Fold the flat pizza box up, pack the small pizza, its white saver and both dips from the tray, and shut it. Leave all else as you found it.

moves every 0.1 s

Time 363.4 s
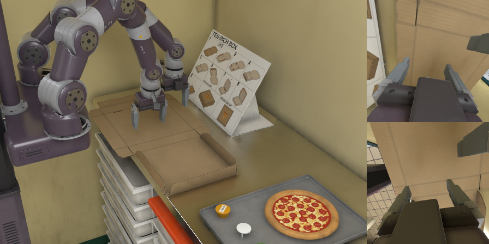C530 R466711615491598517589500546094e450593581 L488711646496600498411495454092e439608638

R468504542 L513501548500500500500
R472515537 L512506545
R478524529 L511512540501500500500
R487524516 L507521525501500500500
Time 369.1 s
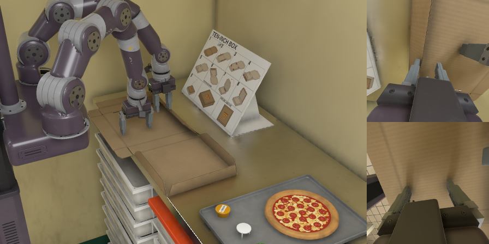C530 R452728632491598518589500546093e445607598 L478719659502600501411502455041e435609645

L489507494
L489509494
L489511494
L489513494
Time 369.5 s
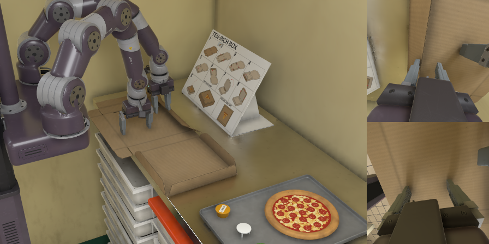C530 R452728632491598518589500546093e445607598 L477720659504600502411504455042e435609645

L489515494
L490517495
L491519495
L492520496
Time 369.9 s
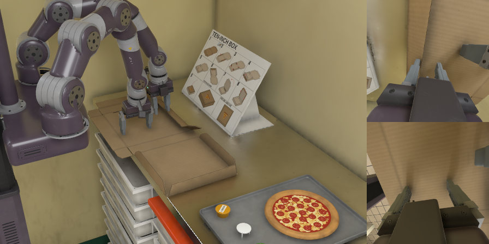C530 R452728632491598518589500546093e446608598 L477721659505600503411506455041e435609645

L493519496
hold
hold
hold
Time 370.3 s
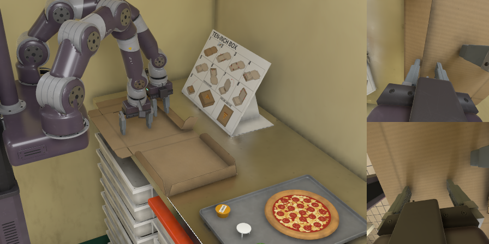C530 R452728632491598518589500546093e445608598 L476723658503600502411504455041e436611645

hold
hold
hold
hold
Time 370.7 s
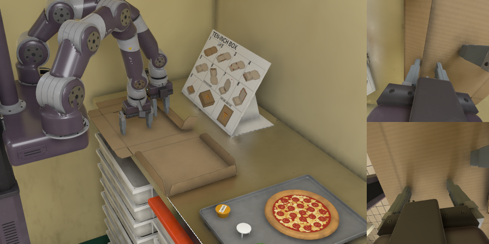C530 R452728632491598518589500546093e445608598 L476723658503600502411503455041e436611645

hold
L497509498
L503497501
L509485505498499503500
L515482508
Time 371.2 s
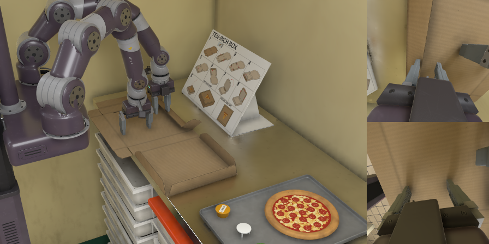C530 R452728632491598518589500546093e445607597 L477721659501600501411502455040e436610645

L518487509
L520494509
R502505502 L520496510500500500505
R501486502499501498500 L515487507500500500500
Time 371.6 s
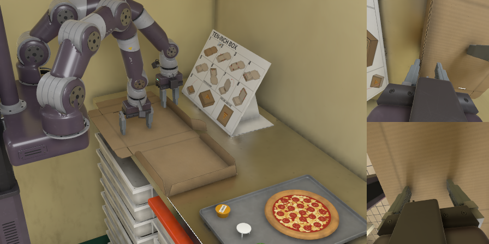C530 R452728632491598518589500546093e445607598 L485716663500600500411500454045e438612647

R498465502498501495500 L507478505500500500517
R483458504498501493500 L489482506498500498500
R466465506498501492500 L471494509496500497518
R456480510497501493500 L465499512494500497500
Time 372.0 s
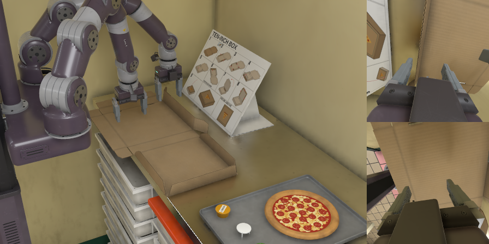C530 R446713634500599515589493545094e435593596 L482710667502600497411501454080e433606649

R452494513497500494500 L466501513493500497514
R453505513497500494500 L469504512493500497500
R459510511498500495500 L470507510493500497500
R475508505 L474514508494500497500
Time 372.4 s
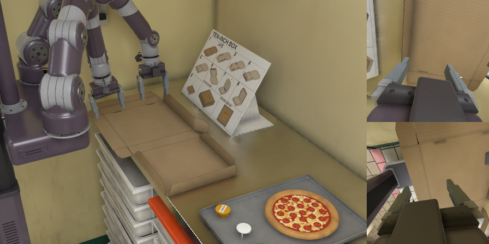C530 R428712639509599511588487545094e418594601 L469711672507599487411500455094e425602657

R491503500 L481521505495500498500
L491522501
R500500498500500500500 L498520499
L499517499
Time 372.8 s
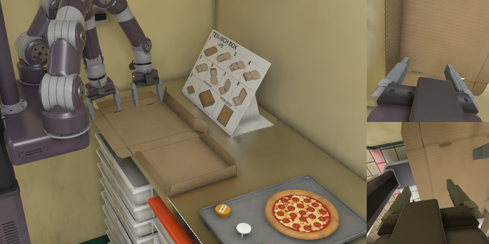C530 R424714640510599511588486545094e417595602 L463721674509598481411500455094e425608662

R499499499 L498514499
L499511499
L499509498
L500507499
